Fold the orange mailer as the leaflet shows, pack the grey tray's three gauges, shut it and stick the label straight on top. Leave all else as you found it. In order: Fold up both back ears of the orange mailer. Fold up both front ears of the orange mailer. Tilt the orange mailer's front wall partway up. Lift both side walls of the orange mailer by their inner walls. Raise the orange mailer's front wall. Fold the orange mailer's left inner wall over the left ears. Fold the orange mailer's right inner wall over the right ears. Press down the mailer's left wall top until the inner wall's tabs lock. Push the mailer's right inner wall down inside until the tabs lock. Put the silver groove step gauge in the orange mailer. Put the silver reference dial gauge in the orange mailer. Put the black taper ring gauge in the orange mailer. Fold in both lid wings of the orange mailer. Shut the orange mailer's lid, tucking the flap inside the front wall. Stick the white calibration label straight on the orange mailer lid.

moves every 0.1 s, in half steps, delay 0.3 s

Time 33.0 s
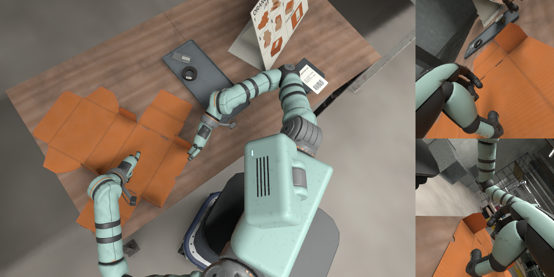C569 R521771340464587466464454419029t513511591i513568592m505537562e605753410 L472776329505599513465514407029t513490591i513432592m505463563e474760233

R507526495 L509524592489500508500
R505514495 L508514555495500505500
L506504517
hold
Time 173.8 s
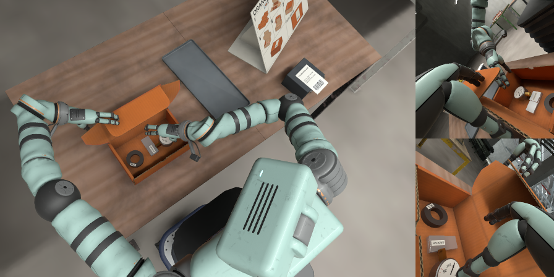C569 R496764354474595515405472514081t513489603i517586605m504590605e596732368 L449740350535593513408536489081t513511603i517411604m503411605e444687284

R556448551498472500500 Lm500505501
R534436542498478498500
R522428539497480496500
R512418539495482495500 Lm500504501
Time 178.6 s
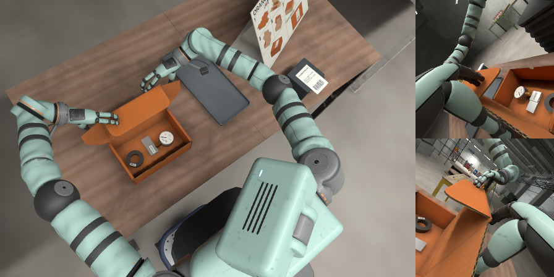C569 R489746387470589466419457460081t513490603i517586605m504590605e581716374 L449740350535593513408537488081t513511603i517411604m503410605e443687284

hold
hold
hold
Lm499505501
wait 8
Lm499505500
R500498498500502500500
R503496495500510498500 L508500497498490502500
R509496491502522498500 L516500496496476503500m500505501
R510494488504528497500 L519498493494470503500
R510494488504528497500 L519496493494468503500e479464465
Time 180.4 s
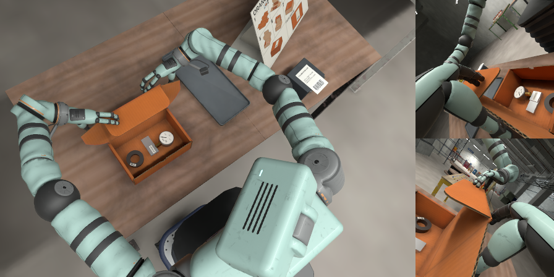C569 R489746387470589466418458461081t513489603i517587605m504590605e581716374 L449740351535593513408536487081t513511603i517411604m503411605e444687284

R508494487504528497500 L522496497494468503500e486464470
R503494481503528495500 L524498499492466503500m497505502
R499494476505528495500t503500500 L529500502494468503500t502498501
R494494471506526497500 L535500505497470505500
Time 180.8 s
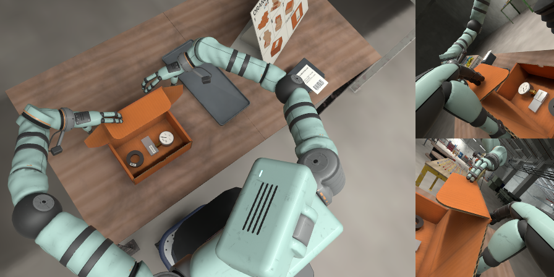C569 R491746386466591475411460477081t511489603i517587605m504590605e591716376 L453740350530594516412534467081t512512603i517411604m506410605e438678275

R487492465506516501500t505501500 L541502506503476508500t504496502
R483494462508506503500t506502501 L544504508509484509500t505494502m495507502
R486496474 L531506508507490507500t506493503
R495498491502500500500t506502501 L513498504t502498501i500501501m499500500
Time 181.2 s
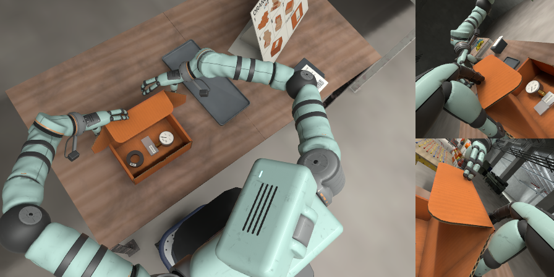C569 R490745381465592485407463493081t509488602i517587605m504590605e598711377 L458738350524595521420531448081t509515601i518411604m507409605e435671268

R499496496 Lm501496499
Rt502502500 Lt500501500
Lm501497499
Lt499501500
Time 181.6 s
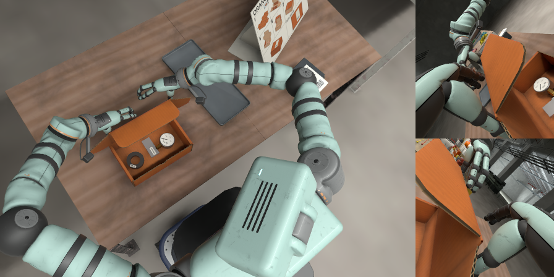C569 R488745377464592489408463493081t515490603i517587605m504590605e598709378 L463740352519595526422530445081t514509604i517410604m502414606e435669266

hold
Rt501501499 L503496495
R501496496
R501496496t502502500
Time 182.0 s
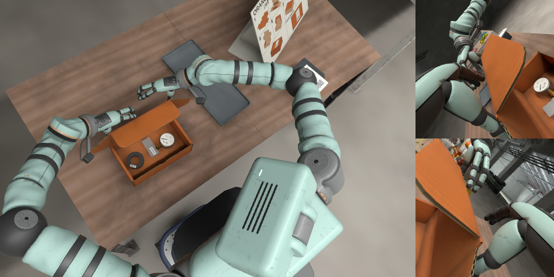C569 R488744377464592489408463492081t515492603i517587605m504590605e598709378 L463739352519595526422530445081t513510603i517411604m503411605e435669266

hold
Rt501501501
Rt500501500
Lt501500500
Rt499500500
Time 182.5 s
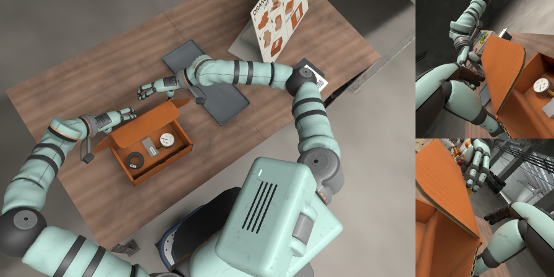C569 R488744377464592489408463492081t515494603i517588605m504590605e598709378 L463739351519595526422531445081t512510603i517411604m503410605e435669266

Rt498497501
Rt498496501
hold
Rt499498499 Lt501500500
L500496498502502500500
R515498504500498502500 L491486491504512497500
R528498510500496502500 L482474484503524495500t501500500
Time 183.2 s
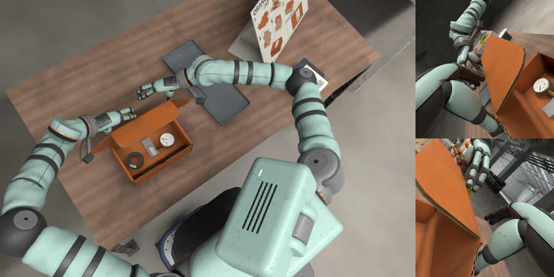C569 R488744377464592489408463493081t513491604i517588605m504590605e598709378 L463739351519595526422531445081t512511603i517411604m503410605e435669266

R526500514498492502500 L479474483503530494500
R517500518494486503500t501499500 L482480486501532494500
R506502517492484503500 L484486490501532494500
R503502518494482503500 L486490490501532496500t499500500
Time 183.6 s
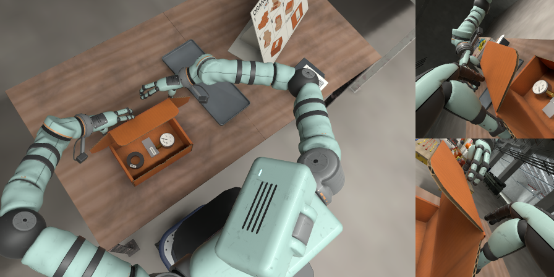C569 R490745378463592488408462491081t512490603i517588605m504590605e600710378 L461737350523594526418533453081t513511603i517411604m503410605e434670265

R503502518494482503500 L486492490499532496500
R502500516494482503500 L488490490499532496500
R502500516494482503500 L488490490499532496500
R502500516494484503500 L490490489499532496500
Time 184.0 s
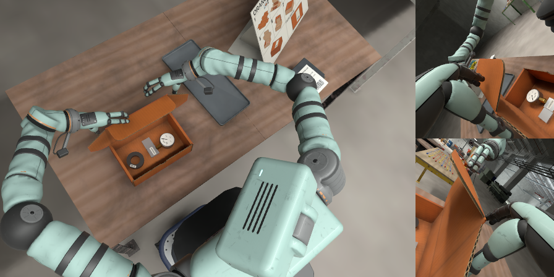C569 R492745382463591480410459482081t513489603i517588605m504590605e599715376 L458734347533592520411537475081t513511603i517411604m503410605e436674270

R501500508496490503500 L495492493499520496500
R500498500
hold
hold
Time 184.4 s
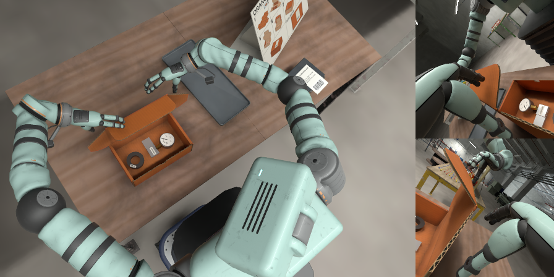C569 R493746386464589471414456472081t513489603i517588605m504590605e593718375 L455732345539591511408540497081t512511603i517411604m503410605e440679278

hold
hold
R502498502 L501508492497506508500
R503498504500502500500 L498516488496512517500
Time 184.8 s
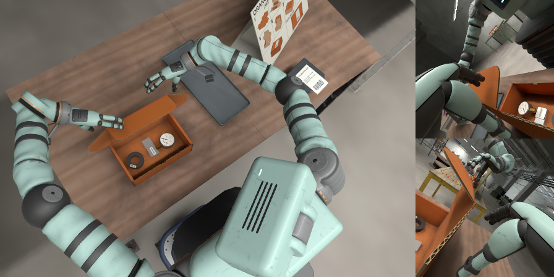C569 R493746386464588470415456471081t513489603i517588605m504590605e592718375 L454732345540591510409541500081t512511603i517411604m503410605e441680280

L495520495498508516500
L495522505500500512500
L493524509499492510500
L491524511501484510500
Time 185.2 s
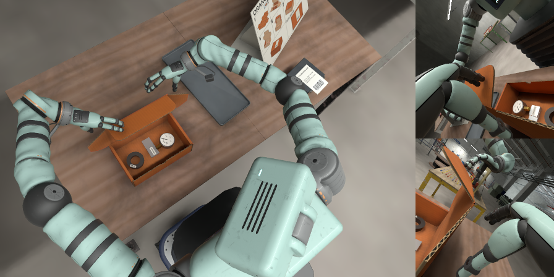C569 R493746387464588470415456472081t513489603i517588605m504590605e592718375 L454734344535593507406535503081t512511603i517411604m503410605e442679281

L494526513501476508500
L494526515501474506500m499504501
L495518509499482506500m499506502
L499510504m499509503
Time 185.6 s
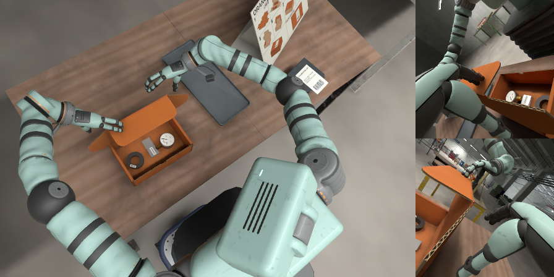C569 R493746387464588470415456472081t513489603i517588605m504590605e592718375 L452739346528596508404528498081t512511603i518410604m504407604e442681282

Lm499510503
L502502498500500502500m499511503
Lm499510503
Lm499510502
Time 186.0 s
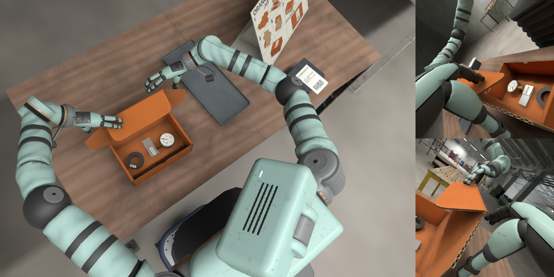C569 R493746387464588470415456472081t513489603i517588605m504590605e592718375 L451742349524596511404526487081t512510603i518411604m504405603e441681280

R501496496500502498500 L500502498498496502500m500510502
R501496494502514498500e519490503 L506500497497486505500m500510502
R503496490504526497500 L512498496495474505500
R506494487503530495500 L516498496492470503500e491470477
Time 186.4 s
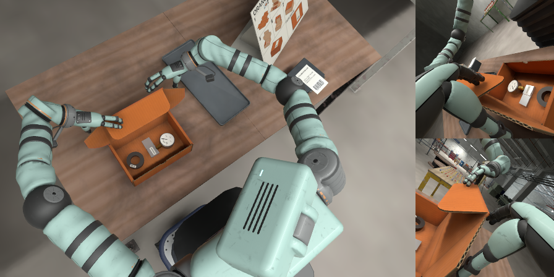C569 R493746387464588470415456472081t513489603i517588605m504590605e592718375 L451742349525596512404526487081t512511603i518411604m503408605e441681280

R506494485503530495500 L518498496492468503500
R502494484503526495500 L520496499494470503500t502499501m499503500
R497494482503524495500 L522494501494472503500m498500500
R495494480503520495500 L525494503496476503500t503496502m497498500
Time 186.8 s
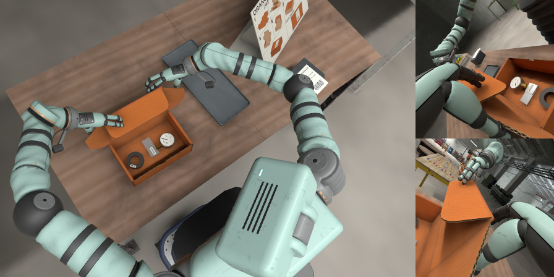C569 R493746386462590478410458485081t512489603i517588605m504590605e599715376 L452742348521597512407524472081t511512603i518411604m504415606e438677275

R493494479504514497500t502501501 L525494503500480500500t503494502m497497499
R491494479504508497500e489472508 L525494505502484498500t503493502m496496499
R489494481504504497500t503502501 L523492507504488497500t503493502m496495499
R492494489t504502501 L515494504502492500500m496495499
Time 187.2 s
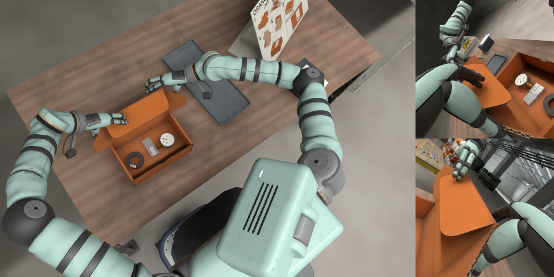C569 R493745382462592487408462501081t511488603i517588605m504590605e603707378 L456742348517598512414521453081t511515602i518411604m505417606e437671271

L508496501t502495502m497495500
L506498499500498500500
Rt504503501 L504498499m498497500
hold
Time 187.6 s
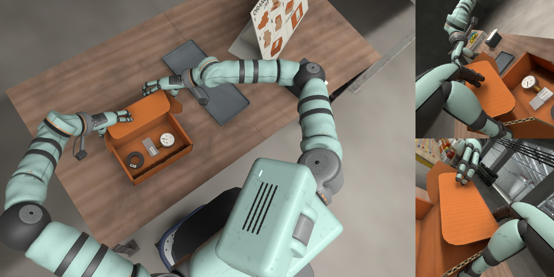C569 R491745379462592490407463504081t511488603i517588605m504590605e601703379 L460741350517597515419523447081t513511603i518411604m503413605e436669269

hold
hold
hold
Lm499501501
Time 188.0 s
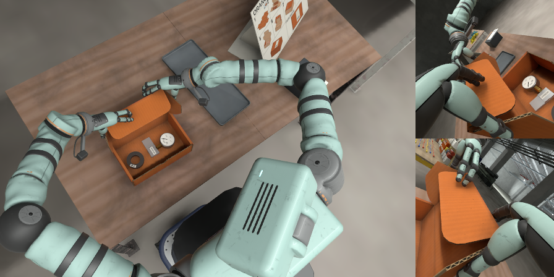C569 R491745379462592490407463503081t513489603i517588605m504590605e601703379 L460740349517597516419523446081t513510603i518411604m503409605e436669268

hold
Lt501497500
Lm499502501
hold
Lt500498500
Lt500497501
Lm499503501
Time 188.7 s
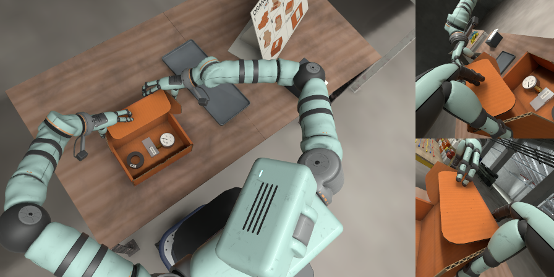C569 R491745379463592490407463503081t513489603i517588605m504590605e601703379 L460740349517597516419523446081t514509603i518411604m503409605e436669268

Lt500496501
Lt501495501m499503500
Lt501494501
Lt501496500
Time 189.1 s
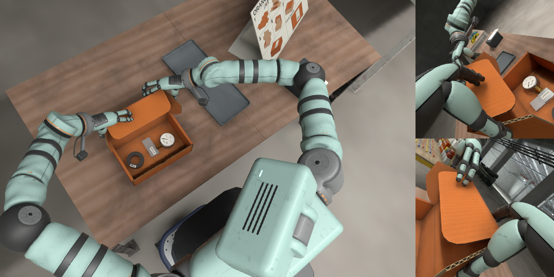C569 R491745379463592490407463503081t513489603i517588605m504590605e601703379 L460740350517597516419523446081t513510603i518411604m503409605e436669268

Lt500498500m499504501
hold
Rt503503501 Lt500498500
hold
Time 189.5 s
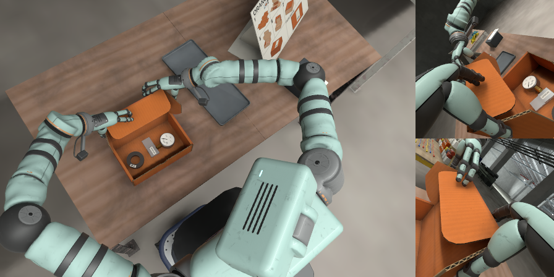C569 R491745379463592490407463503081t513489603i517588605m504590605e601703379 L460741350517597516419523446081t514507603i518411604m503409605e436669268

Lm500504501
Lt500497501
Rt504504500 Lm500505501
hold
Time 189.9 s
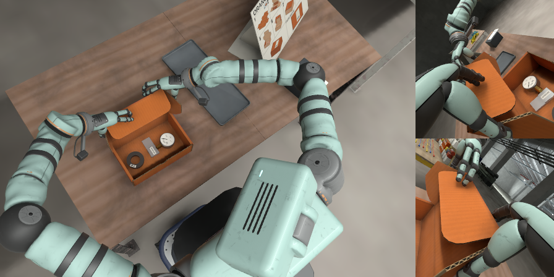C569 R491745379463592490407463503081t513489603i517588605m504590605e601703379 L461740350517597516419523446081t513508603i518411604m503409605e436669268

hold
Rt505504501
Rt505504501 Lm499505502
Rt504504501
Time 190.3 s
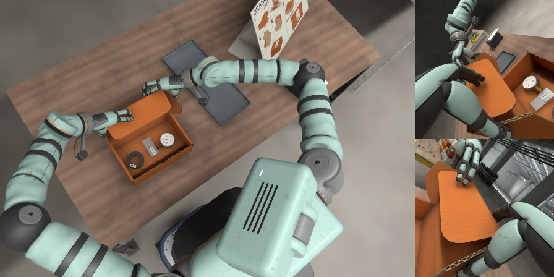C569 R491745379463592490407463503081t513490603i517588605m504590605e601703379 L461740350517597516419523446081t513509603i518411604m503410605e436669268

Rt502505501
Rt502504500 L502500500
Rt502503500
Rt502501500
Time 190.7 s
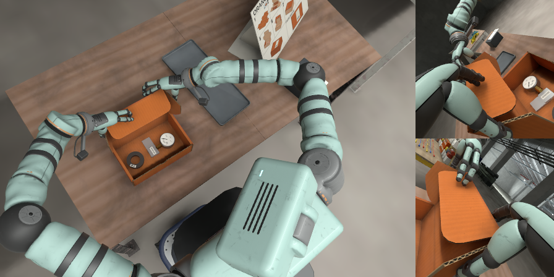C569 R491745379463592490407463503081t515491603i517588605m504590605e601703379 L461740350517597516419523446081t513509603i518411604m503410605e436669268

Lm500505501
Rt502501500
Rt502502500
hold
